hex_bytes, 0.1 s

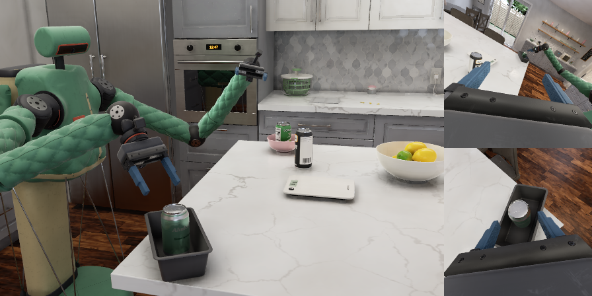R -157 381 1002, 50 68 -54, -73 0 -68, 80. L 120 235 1902, -6 7 -100, -97 -22 4, 110. Camera 552, -1 28 96, 100 2 0

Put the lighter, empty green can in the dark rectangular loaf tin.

8237FF75F8008008004687FF7FB806800800800000
